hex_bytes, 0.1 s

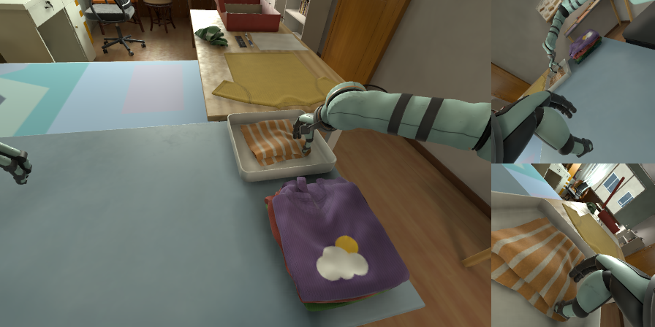R 183 397 467, 0 100 0, -20 0 98, 46, tips 13 10 104, 18 69 105, 4 69 105. L -354 279 201, 0 100 0, -90 0 -44, 50, tips 12 -8 104, 18 -71 105, 4 -70 106. Base. Head -12 28. Camera 1202, 5 73 69, 100 -7 0

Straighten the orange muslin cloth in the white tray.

8018028228008008006D380080080080080080080080080080080080080080080060C800800800800800800800800800800800800800800
